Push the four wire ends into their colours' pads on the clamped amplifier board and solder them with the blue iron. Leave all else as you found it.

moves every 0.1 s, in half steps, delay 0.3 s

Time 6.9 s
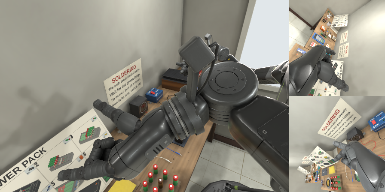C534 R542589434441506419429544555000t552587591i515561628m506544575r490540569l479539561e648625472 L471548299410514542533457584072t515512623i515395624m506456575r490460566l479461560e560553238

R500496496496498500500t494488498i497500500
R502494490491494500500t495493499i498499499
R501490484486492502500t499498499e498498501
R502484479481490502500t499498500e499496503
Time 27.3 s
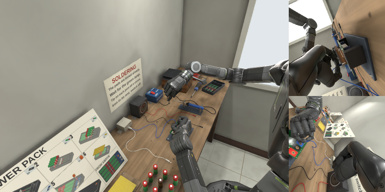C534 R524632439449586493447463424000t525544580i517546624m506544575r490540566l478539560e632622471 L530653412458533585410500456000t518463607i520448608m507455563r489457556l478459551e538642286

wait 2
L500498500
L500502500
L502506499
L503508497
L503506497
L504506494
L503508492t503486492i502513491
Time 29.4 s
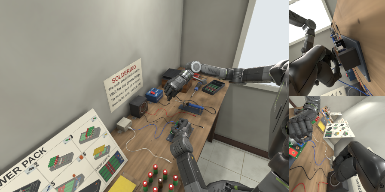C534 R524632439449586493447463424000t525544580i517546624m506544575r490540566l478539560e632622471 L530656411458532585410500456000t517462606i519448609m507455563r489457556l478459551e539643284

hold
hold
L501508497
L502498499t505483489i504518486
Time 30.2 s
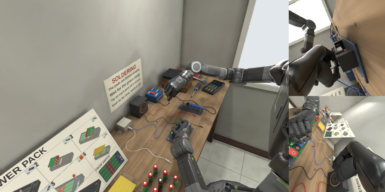C534 R524633439449586493447463424000t525544580i517546624m506544575r490540566l478539560e632622471 L530657410458533585410500456000t515462606i519447609m507455563r489457556l478459551e540643284

Lt499503500i499497500
Lt500506500i499492500m500500502r500501501l500501501
Lt502506501i499492499m500501506r500502504l500500503
Lt502503500r500501503l501501503
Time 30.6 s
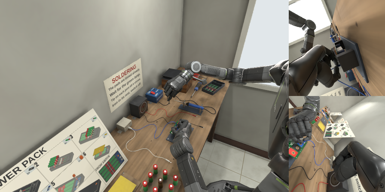C534 R524632439449586493447463424000t525544580i517546624m506544575r490540566l478539560e632622471 L530657410458533585410500456000t515463606i519446609m507455563r489457556l478459551e540643284

Lt502500500m500500506r500501506l501501506
L503496497m500500506
L508490488i500500499r500501505l500500503
L513484475497498499500r500500502l500500502
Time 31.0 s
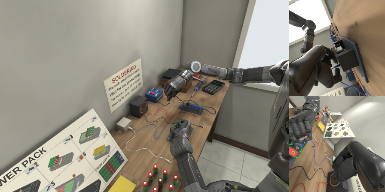C534 R524632439449586494447463424000t525544580i517546624m506544575r490540566l478539560e632622471 L530657410458533585410500456007t516469606i518438608m507456568r490459559l478459554e540642284

L513480470493496494500i500501500r500500502
L511476471486496489500
L505472473479496483500l501501501
L503470477476494480500
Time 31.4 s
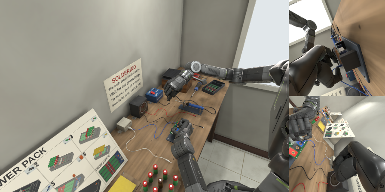C534 R524632439449586493447463424000t525544580i517546624m506544575r490540566l478539560e632622471 L531656408458533584411500455006t517468606i518437608m507456574r490460565l478460558e540642282

L499474478473490479500
L495476478472490477500
L491482476471490476500
L487490475471490476500
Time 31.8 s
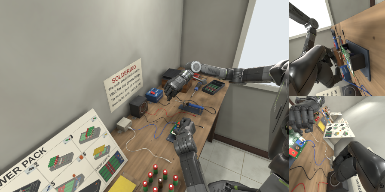C534 R524632439449586494447463424000t525544580i517546624m506544575r490540566l478539560e632622471 L532652403459545579412503453006t517468606i518438608m507456574r490460566l478461560e537638280

L481498473470490476500
L477504473470492476500
L476506471471492476500
L476508471471492476500
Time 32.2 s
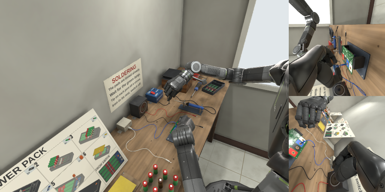C534 R524632439449586494447463424000t525544580i517546624m506544575r490540566l478539560e632622471 L530649397464568564417507445006t517468606i518438608m507456574r490460566l479461560e532635281

L473510470471490476500
L473510470470490478500
L474510472470490478500
L476508471470492476500
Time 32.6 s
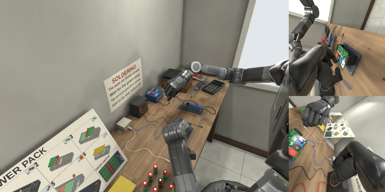C534 R524632439449586494447463424000t525544580i517546624m506544575r490540566l478539560e632622471 L526651391473584546421508439006t517468606i518438608m507456574r490460566l479461560e528631283

L476510471471492476500
L474510472472490477500
L474514472472490477500
L477516473472492477500
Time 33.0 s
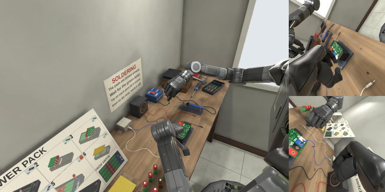C534 R524632439449586494447463424000t525544580i517546624m506544575r490540566l478539560e632622471 L521654385485595526427507432006t517468606i518438608m507456574r490460566l479461560e524627286

L477524473472492477500
L476530476473492479500
L478538475474492481500
L480538476476492482500
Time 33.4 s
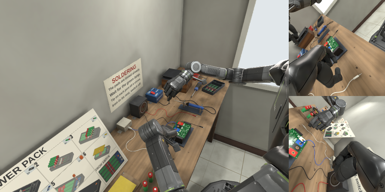C534 R524632439449586494447463424000t525544580i517546624m506544575r490540566l478539560e632622471 L516657379500600507432505427006t517468606i518438608m507456574r490460566l479461560e522625289

L488524483484496490500
L495508494494498496500
hold
hold
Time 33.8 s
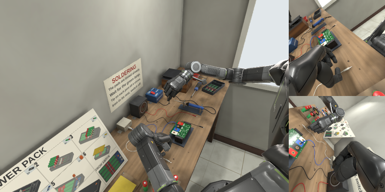C534 R524633439449586494447463424000t525544580i517546624m506544575r490540566l478539560e632622471 L512664373514598490437501422006t517468606i518438608m507456574r490460566l479461560e520625293

L502498499500500500500
hold
L504504498
L508516494
L512524488
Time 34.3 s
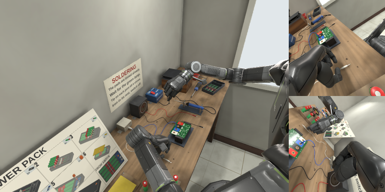C534 R524632439449586494447463424000t525544580i517546624m506544575r490540566l478539560e632622471 L511665372516598487438500422006t517468606i518438608m507456574r490460566l479461560e520625294

L512526488
L509522491
L506520495
L504512498
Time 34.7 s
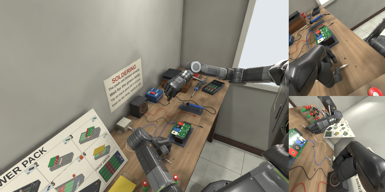C534 R524633439449586494447463424000t525544580i517546624m506544575r490540566l478539560e632622471 L512668371517598487438500422006t517468606i518438608m507456574r490460566l479461560e521626293

L502506499
hold
Lt500498500i500503500
Lt500496500i500505500
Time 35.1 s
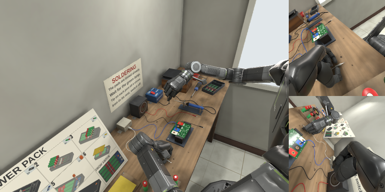C534 R524632439449586494447463424000t525544580i517546624m506544575r490540566l478539560e632622471 L513672370517598487438500422006t517468606i518438608m507456574r490460566l479461560e522627291

hold
Lt500497500i500505500
Li500505500
Lt500498500i500505500
Lt500498500i500504500
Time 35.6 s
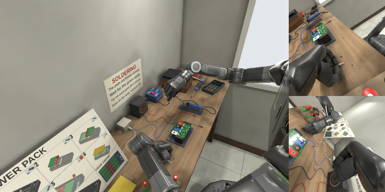C534 R524632439449586494447463424000t525544580i517546624m506544575r490540566l478539560e632622471 L513673370516598487438500422001t517465606i518442608m507456574r490460566l479461560e522627292

Lt500502500i500501500
Lt501498498i501503497m500500499r500500499l500500499
Lt501496498i501504497r500500498l500500498
L502498499m500500498
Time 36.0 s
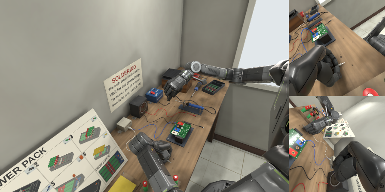C534 R524632439449586493447463424000t525544580i517546624m506544575r490540566l478539560e632622471 L513673370516598487438500422000t517463606i519447608m507456574r490460566l479461560e522627292

L502486499r500500498
L502474499t500496498i500505498m500500498l501499499
Ri498502500 L502462499t500495498i501506498m500500498r500499498l501499498
L502458499i501506497m500500497r500499498l501499498
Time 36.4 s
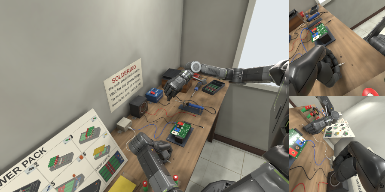C534 R524633439449586493447463424000t525544580i517546624m506544575r490540566l478539560e632622471 L513673370517598487438500422000t518463605i519447607m507456573r490460564l478461558e522627292

L500470500t501493497i502507496m500500497r500500497l500500498
Lm500500497r500500497l500500498
Lt501492496i501508495m500500497l500500498
hold
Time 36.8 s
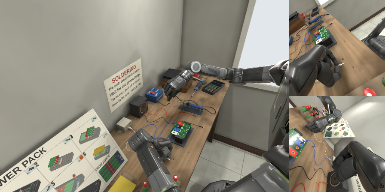C534 R524632439449586494447463424000t525544580i517546624m506544575r490540566l478539560e632622471 L513667370516598487437500422000t517463606i519448608m507456570r490459562l479460556e521625291

Lt501491495i500509494m500499498r500499498l500499498
hold
Lt502490494i502510493m500499498r500499498l500499498
hold
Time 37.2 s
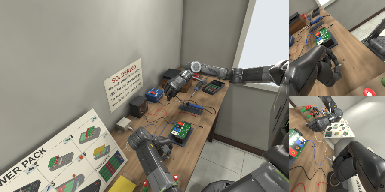C534 R524633439449586494447463424000t525544580i517546624m506544575r490540566l478539560e632622471 L513665370517598487438500422000t517463606i519448608m507456566r490459559l478460554e521625291

hold
Lm500500499r500499499
L505490502504502505500
L508474507515506513500
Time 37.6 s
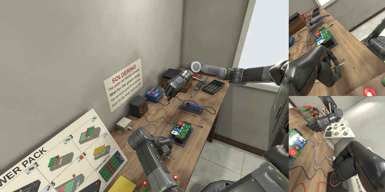C534 R524632439449586494447463424000t525544580i517546624m506544575r490540566l478539560e632622471 L513665370516598487438500422000t518463606i519448608m507455564r490458557l478459552e521625291

L510460508525508522500
L511454510529510524500
L512456512530510524500
L513456514530510524500
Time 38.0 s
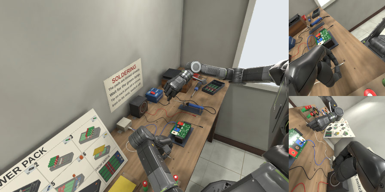C534 R524633439449586493447463424000t525544580i517546624m506544575r490540566l478539560e632622471 L513663371513599491436501423000t518463606i519448608m507455563r490457557l478459551e521624290

L515462518530508524500
L516470521528508523500
L521478526530510524500
L525484530530510524500
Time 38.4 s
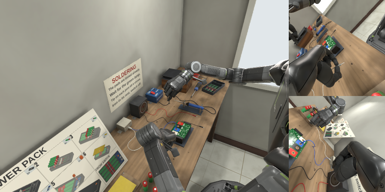C534 R524632439449586494447463424000t525544580i517546624m506544575r490540566l478539560e632622471 L515655374496599511431505428000t518463606i519448608m507455563r490457557l478459551e523623283

L526488534530510524500
L525490535529508524500
L525490537529508524500
L525492537530510524500
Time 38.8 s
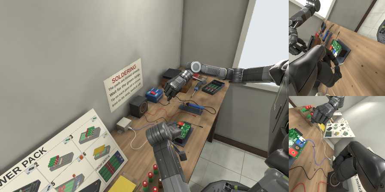C534 R524633439449586493447463424000t525544580i517546624m506544575r490540566l478539560e632622471 L518650380482593531425508434000t518463606i519448608m507455563r490457557l478459551e525624279

L525492537530510524500
L525492537530510524500
L525492537529508524500
L525494535529508524500
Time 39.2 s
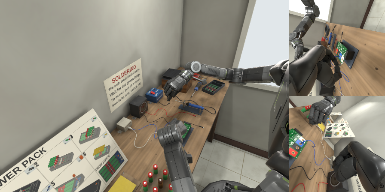C534 R524632439449586493447463424000t525544580i517546624m506544575r490540566l478539560e632622471 L522648387471583548421507439000t518463606i519448608m507455563r490457557l478459551e528628278

L521496537530510524500
L514500535530510524500
L508506536530510524500
L499514536529510524500
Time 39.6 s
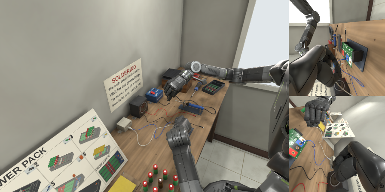C534 R524632439449586494447463424000t525544580i517546624m506544575r490540566l478539560e632622471 L526646396461563567416505447000t518463606i519448608m507455563r490457557l478459551e533633279

L494514529524508520500
hold
L499500503504500505500
hold
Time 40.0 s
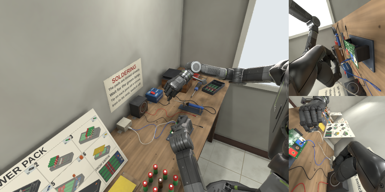C534 R524632439449586494447463424000t525544580i517546624m506544575r490540566l478539560e632622471 L528647404458541581411502454000t518463606i519448608m507455563r490457557l478459551e537639281

hold
L497514499
L495530498
L497534497
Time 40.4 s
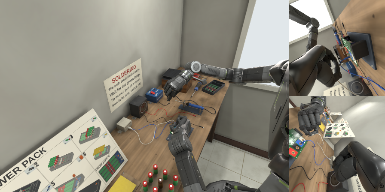C534 R524632439449586494447463424000t525544580i517546624m506544575r490540566l478539560e632622471 L527648406457534584411500455000t518463606i519448608m507455563r490457557l478459551e538640281

L499526498
L500514500
hold
L502498499
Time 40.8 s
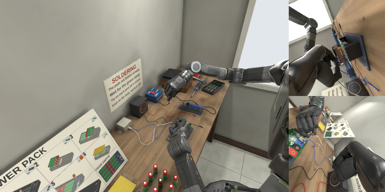C534 R524632439449586494447463424000t525544580i517546624m506544575r490540566l478539560e632622471 L526651406457534584411500455000t518463606i519448608m507455563r490457557l478459551e539641281

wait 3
L501500497
L501504497
L502508499
L502508499
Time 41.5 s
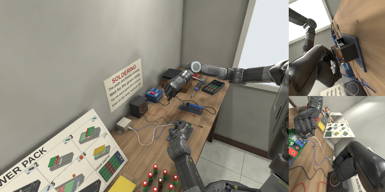C534 R524632439449586494447463424000t525544580i517546624m506544575r490540566l478539560e632622471 L526654406457534584411500455000t518463606i519448608m507455563r490457557l478459551e540641281

L501508497
L503508497t501489494i502511492
L503508497t502486492i503514490
L503508497t502484490i503516488
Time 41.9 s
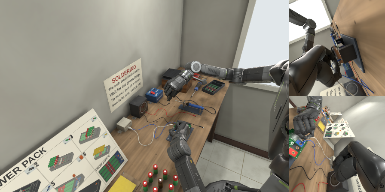C534 R524632439449586494447463424000t525544580i517546624m506544575r490540566l478539560e632622471 L526655406457534584411500455000t518463606i519448608m507455563r490457557l478459551e541642281

Lt503482489i503518486
Lt504480487i504519484
Lt505478485i505521482
hold
